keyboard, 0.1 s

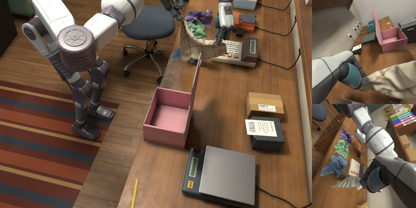R 103 705 1149, 42 82 -39, 68 1 74, 0, tips 14 53 152, 29 59 154, 9 55 79. L 296 803 1107, -8 100 -2, -25 0 97, 0, tips 22 -48 154, 25 -67 156, 9 -56 78. Base. Camera 1743, 0 75 66, 100 0 0

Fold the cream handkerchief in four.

R> a1 f2 w3 L> a2 f4 w2
